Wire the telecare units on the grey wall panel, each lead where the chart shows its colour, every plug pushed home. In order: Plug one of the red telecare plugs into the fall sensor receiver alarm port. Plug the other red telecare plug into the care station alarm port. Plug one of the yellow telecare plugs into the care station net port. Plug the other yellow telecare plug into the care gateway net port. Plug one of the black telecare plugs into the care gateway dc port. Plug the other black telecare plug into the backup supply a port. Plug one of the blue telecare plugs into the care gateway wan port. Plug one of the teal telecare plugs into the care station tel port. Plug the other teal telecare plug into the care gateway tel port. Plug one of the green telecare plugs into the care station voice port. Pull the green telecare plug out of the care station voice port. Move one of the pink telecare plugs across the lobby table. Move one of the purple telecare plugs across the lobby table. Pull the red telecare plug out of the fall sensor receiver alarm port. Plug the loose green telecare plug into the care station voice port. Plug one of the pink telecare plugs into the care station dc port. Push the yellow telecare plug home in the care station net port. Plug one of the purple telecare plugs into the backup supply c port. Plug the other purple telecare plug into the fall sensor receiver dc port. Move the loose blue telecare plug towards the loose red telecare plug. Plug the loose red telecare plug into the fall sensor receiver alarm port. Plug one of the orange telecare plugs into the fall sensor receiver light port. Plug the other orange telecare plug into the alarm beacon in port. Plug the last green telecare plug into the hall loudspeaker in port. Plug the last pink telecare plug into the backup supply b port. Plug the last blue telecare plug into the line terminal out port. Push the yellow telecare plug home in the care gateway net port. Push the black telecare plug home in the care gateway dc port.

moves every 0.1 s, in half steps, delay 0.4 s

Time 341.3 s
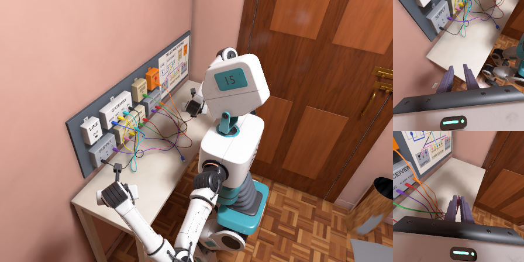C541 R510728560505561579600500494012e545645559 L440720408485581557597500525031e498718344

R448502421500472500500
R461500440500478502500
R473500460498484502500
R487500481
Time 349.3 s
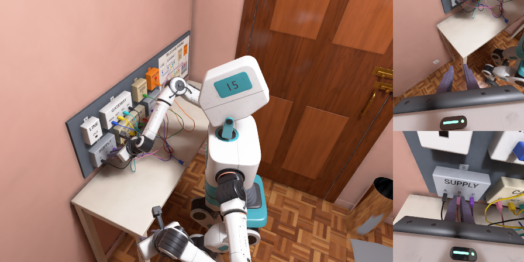C541 R407747485429562532541500591012e485668522 L471720367465581547580500560031e549718329

R487500506
R480500508
R475500512
R475500512
hold
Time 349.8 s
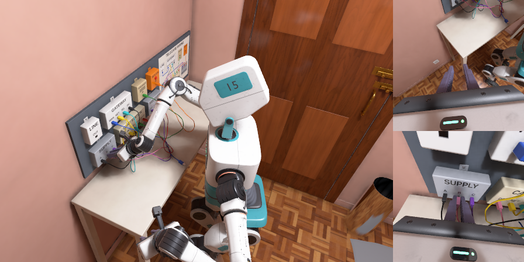C541 R407747485429563532541500591012e485668522 L471720367465581547580500560031e549718329

hold
R493500503
R502498498
R504498499
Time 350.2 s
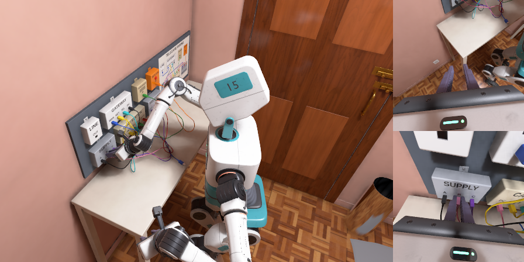C541 R406747485429563532541500591012e485669522 L472720367465581547580500560031e549718329

hold
hold
R500498500500500500519
hold
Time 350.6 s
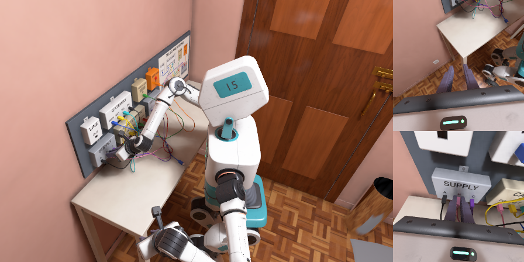C541 R406747485428562532541500591012e485668522 L471721367465581547580500560031e548718329

R498500500
hold
hold
hold
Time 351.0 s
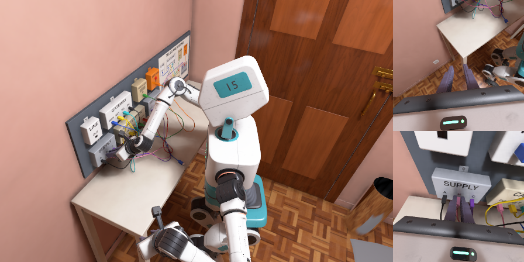C541 R406747485428562532541500591022e485668522 L471720367465581547580500560031e549718329

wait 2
R511492496
R522482492e513480494
R538468483500498500500
R553458476500496498500
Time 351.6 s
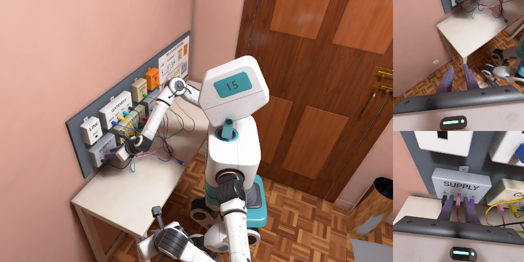C541 R406747485428562532541500591031e485669522 L471720367465581547580500560031e549718329

R564450473498492498500
R566448472499486496500
R559456477499480494500
R546466480499474494500
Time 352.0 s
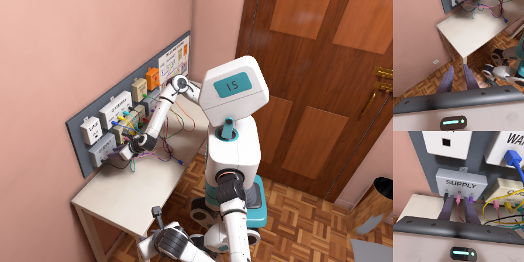C541 R412742482428562531539500592031e487665521 L471720367465581547580500560031e549718329

R535476486499468494500
R528484493499466494500
R525486495499464494500e519492569
R525486495500462492500e519496569
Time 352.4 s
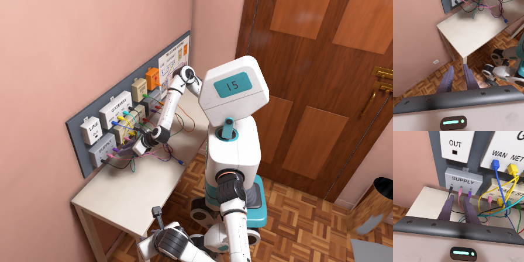C541 R427731476426565519524500597031e495655529 L471720367465581547580500560031e549718329

R526486493500462492500e518504568
R525488495499464494500e516510566
R525488495501464494500e517514562
R526486493501464494500e515518558
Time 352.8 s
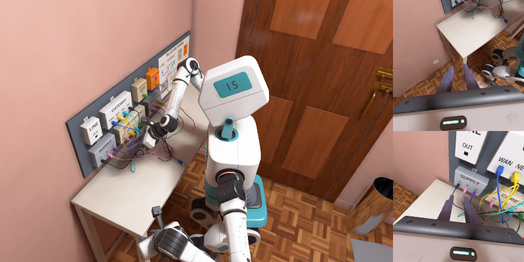C541 R433727475427568498497500600031e500653544 L471720367465581547580500560031e549718329

R526486493501462494500e514520556
R527488495503462494500
R529494499503462494500
R530500504501462496500
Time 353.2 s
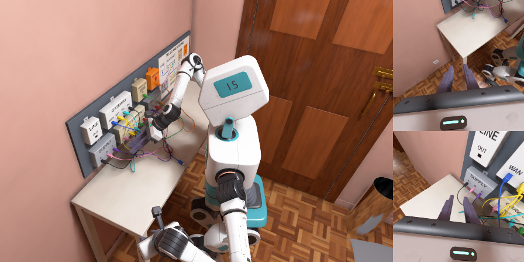C541 R438724473433571479469500595031e503656558 L471721367465581547580500560031e549718329

R533506510500464498500
R534510513502462498500
R536512513502462498500
R534512513500462498500
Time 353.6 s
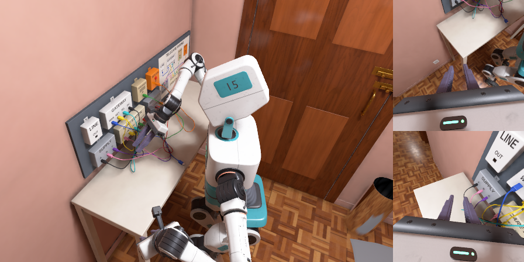C541 R445722473445574462443500582031e506662570 L471720367465581547580500560031e549718329

R536512513500462498500
R536512515500462498500
R536512515502462500500
R534512513502462500500
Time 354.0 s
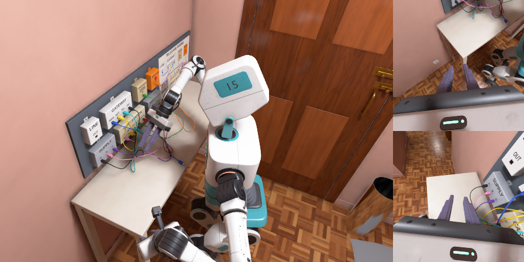C541 R452724476456575450424500566031e508669578 L471720367465581547580500560031e549718329

R536512513502462498500
R536512515500462498500
R536512515500462500500e504524511
R536512515502462500500
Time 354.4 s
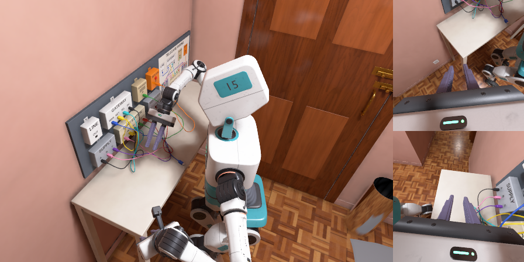C541 R461727479475575439407500538031e511681587 L471720367465581547580500560031e549718329

R536512515502462500500
R536512515502462500500
R535512517502462500500
R535514517500462498500
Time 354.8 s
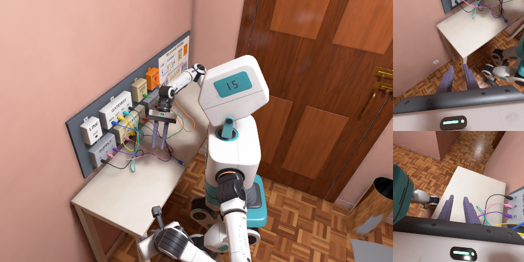C541 R469730483493576435400500510031e512687590 L471720367465581547580500560031e549718329

R534522523500462498500
R531532530502462500500
R527542538500462500500
R526548544500462500500e501518504
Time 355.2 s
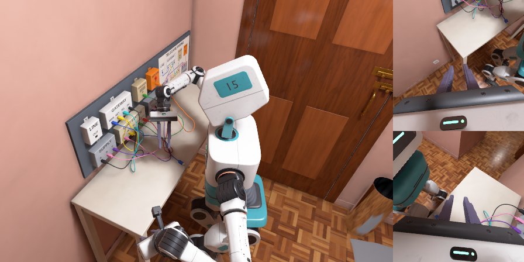C541 R477733486512576437402500481031e510692591 L471720367465581547580500560031e549718329

R524552545500462500500
R524550545502462500500
R524550545502464500500
R522548543502466500500
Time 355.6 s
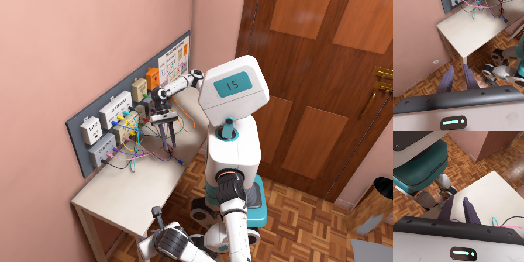C541 R483741494530576443412500453031e510697591 L471720367465581547580500560031e549718329

R518538534502472500500
R512524521500482500500
R506512509500490500500
hold
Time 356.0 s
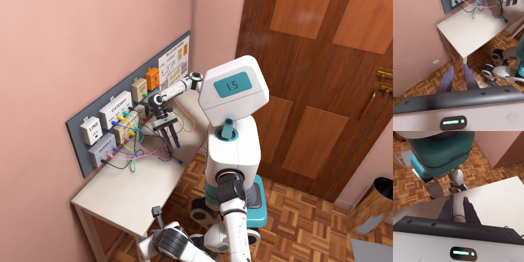C541 R488752504544576453428499431031e509701592 L471720367465581547580500560031e549718329

hold
hold
hold
R508510491502496500500
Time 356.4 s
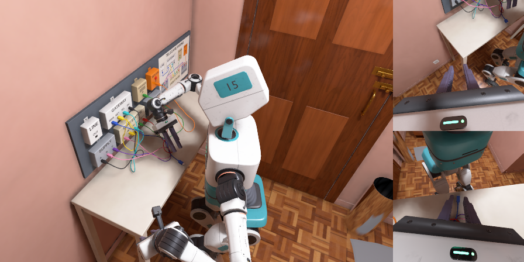C541 R490756507548576457434499424031e508703591 L471720367465581547580500560031e549718329

R518522481502490500500
R521540477500488498500
R520556479500488498500
R512560488e487516491
R505554497500498502500
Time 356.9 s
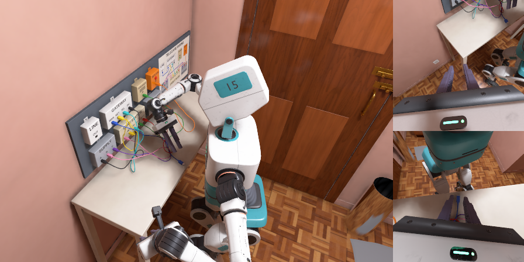C541 R491757506549577459436500423031e506703590 L471720367465581547580500560031e549718329

R500536500
R500522500
R500510500500500500500
hold
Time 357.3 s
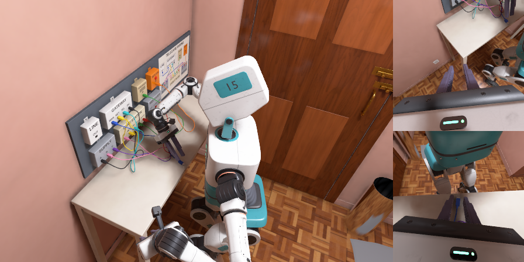C541 R495769502552577463442501419031e503707588 L471721367465581547580500560031e548719329

hold
R500500500500500500469
hold
hold
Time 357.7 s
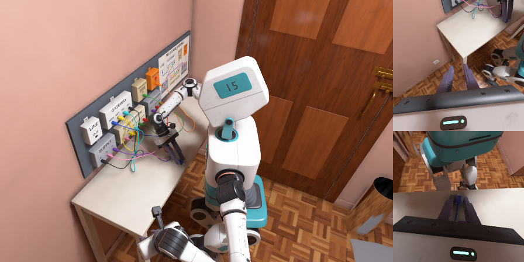C541 R495773502552577463442500419031e502709587 L471720367465581547580500560031e548718329

hold
hold
hold
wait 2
R500488500
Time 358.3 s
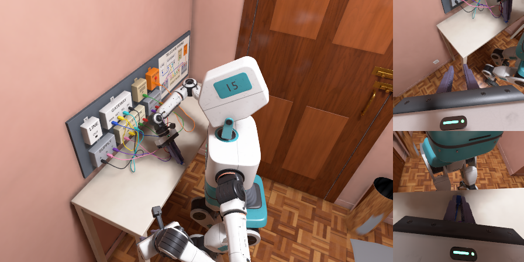C541 R495773502552577463442500419014e502709587 L471720367465581547580500560031e548718329

R500474500
R499460496500504500500
R494452491500512500500
R489454482500520500500
R484462475500530500500
R481468470500534500500e518482514
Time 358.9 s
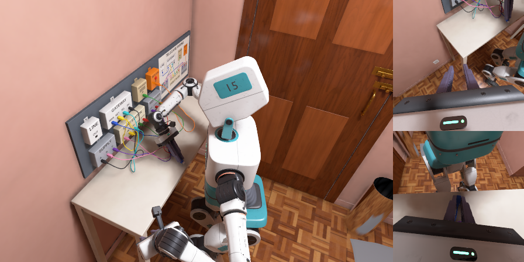C541 R495769502552577463441500419014e503708588 L471720367465581547580500560031e548718329

R480470468498536500500e515482509
R480472468498538500500
R480472468500538500500
R480470468500536500500
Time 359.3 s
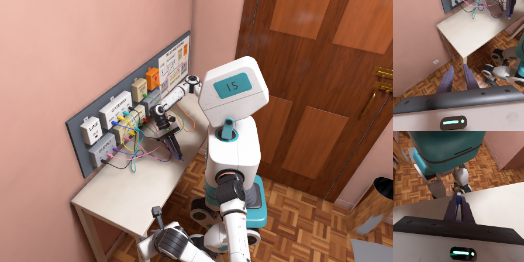C541 R491759497543577453426500433014e506703590 L471720367465581547580500560031e548718329

R479470470500536500500
R481470470500538500500
R479470470500538500500
R475472471500536502500
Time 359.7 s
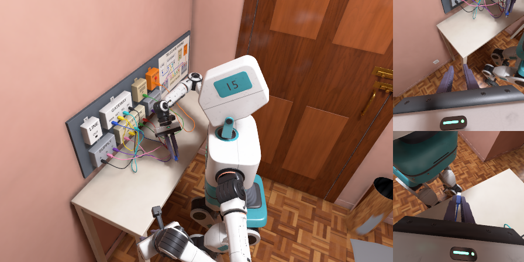C541 R487754490530577444411501454014e508701591 L471720367465581547580500560031e549718329

R472472474498536502500e505470495
R470470476498538500500e503470494
R467470480500538500500e500470492
R465470481500538500500
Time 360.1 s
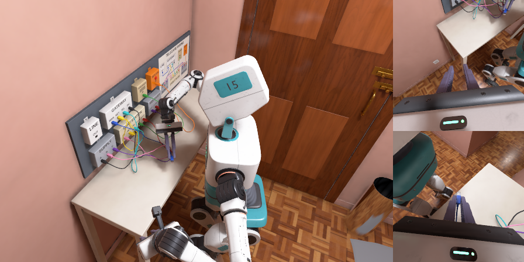C541 R483747484512577438402501481014e510697592 L471720367465581547580500560031e549718329

R465470481500538500500
R465472481500536500500
R465470481500536500500
R465470481500538500500
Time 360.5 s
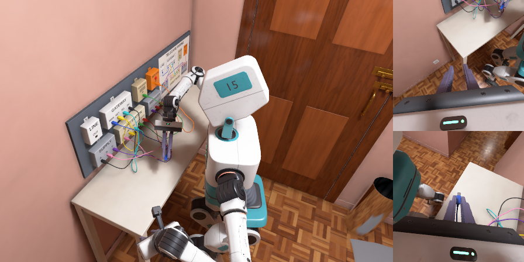C541 R476740479494577437400500509014e510691590 L471720367465581547580500560031e549718329

R465470481500538502500
R465470483500538502500e495444462
R465470483500538500500e494442456
R465472483500538500500e492446454
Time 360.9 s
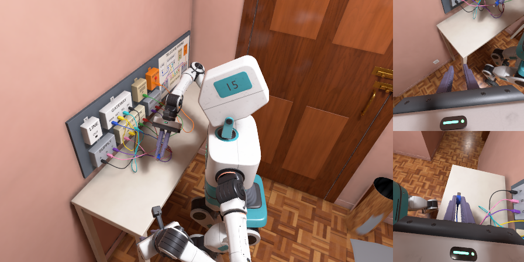C541 R468734474477577441407500537014e508682586 L471720367465581547580500560031e549718329

R468472484500534500500e493452452
R476478487500526500500
R483486491500518502500
hold
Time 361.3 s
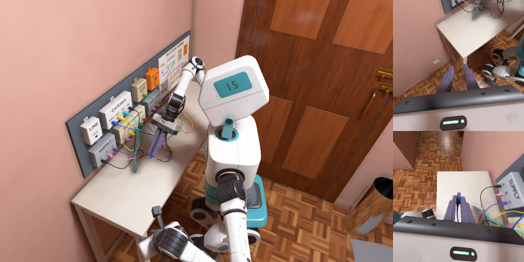C541 R459727470459577452424500564014e506667575 L471720367465581547580500560031e549718329

R498498500
R500500500498500500500
hold
hold
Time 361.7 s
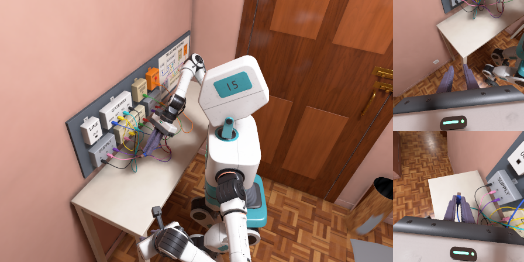C541 R455723468452577458433499575014e505662569 L471720367465581547580500560031e549718329

R496498501500506498500
R488494500500514498500
R478488498500522500500
R472484497502530500500
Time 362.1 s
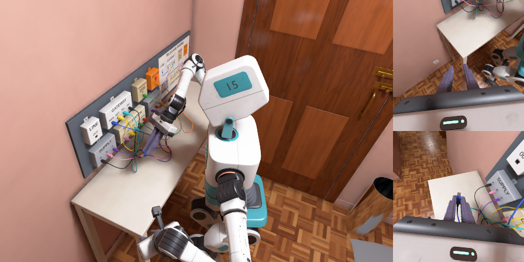C541 R455723468452576457434500575014e505662569 L471720367465581547580500560031e549718329

R468482496502534500500
R466482496500536502500
R466482498500536502500
R466482498500536500500e501470439
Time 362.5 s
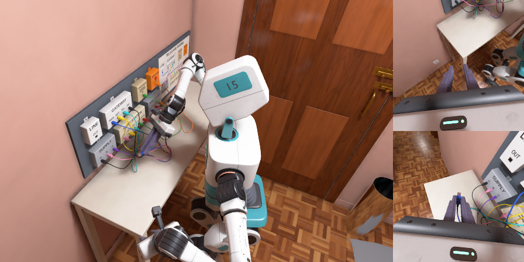C541 R452721468447577464444500583014e505659565 L471720367465581547580500560031e549718329

R466482498500536500500
R468482498502536502500
R468484498502536502500
R466484498500536500500
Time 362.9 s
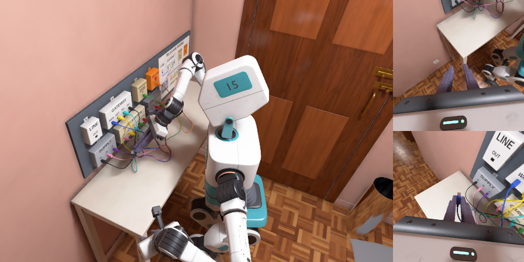C541 R443717467439577482472500596014e504651550 L471720367465581547580500560031e549718329

R464482499500534500500
R459484502500534500500
R452486505500536502500
R445486510500534502500
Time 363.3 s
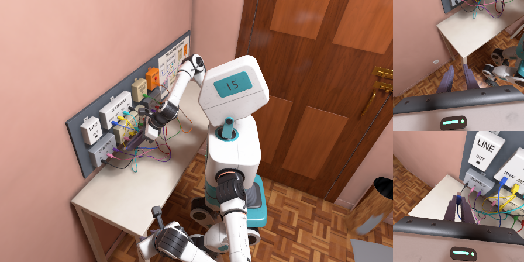C541 R437714466436577498496499600014e504648540 L471720367465581547580500560031e549718329

R442486514502532502500
R440490517502528500500
R442494517500520502500
R447498521500510502500
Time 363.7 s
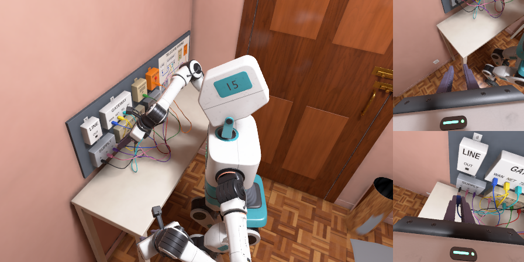C541 R427710467438577515523500597014e501649526 L471720367465581547580500560031e549718329

R460500517500504502500
R473502511
R487502506
hold
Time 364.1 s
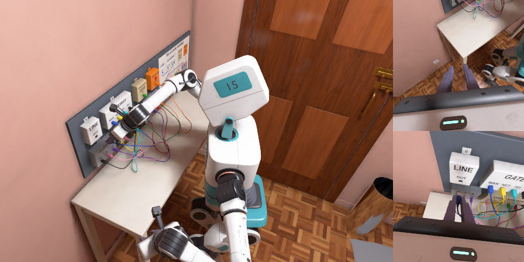C541 R414709471442577526541499591014e496654516 L471720367465581547580500560031e549718329

hold
hold
hold
R489498502
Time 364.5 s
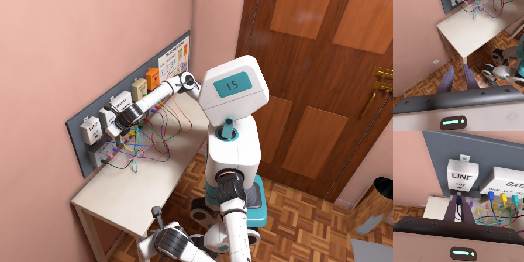C541 R409709473442577527541499591014e494657515 L471720367465581547580500560031e549718329

R481496505
R483498505
R487500506500498502500
R489500504
R491500504
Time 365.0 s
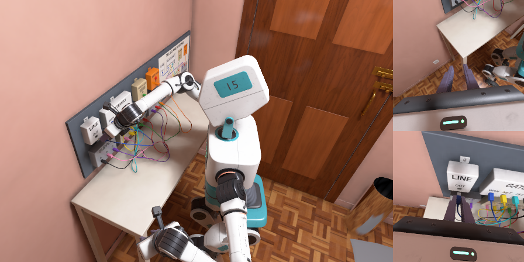C541 R407709474442577527541499591014e493658515 L471720367465581547580500560031e549718329

R491500504
R489500504
hold
hold
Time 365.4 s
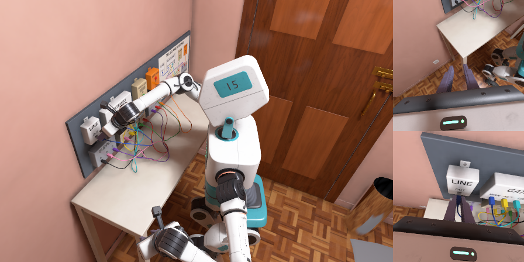C541 R405709475441577526541500591014e492659515 L471720367465581547580500560031e549718329

hold
R489502504
R482502507
R476502510
R471502513
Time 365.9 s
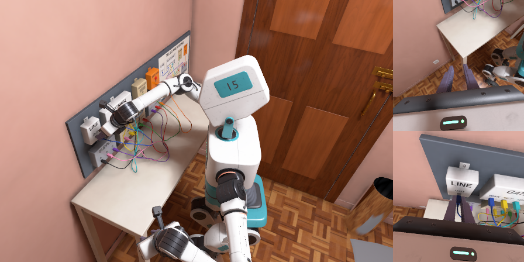C541 R404708475442577526541500591014e492659515 L471720367465581547580500560031e549718329

R471502513
R471502513
hold
hold
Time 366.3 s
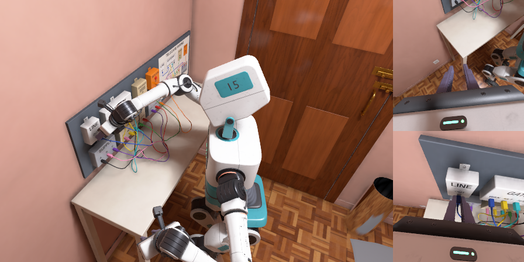C541 R404708475443578526541499591014e491661514 L472720367465581547580500560031e549718329

R480504508504500511500
R487506506505500515500
R487506506505500515500
R489506506504500513500
R489508504504500513500e511490498
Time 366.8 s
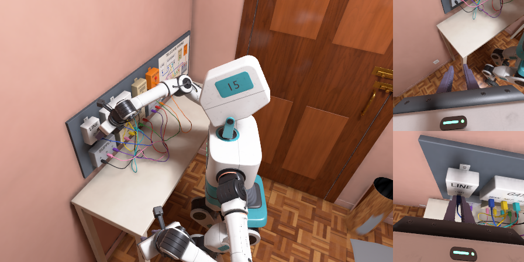C541 R404708475444579526541499591014e491661514 L472720367465581547580500560031e549718329

R489508504504500511500
R489506504502500502500
R489502504497500493500
hold
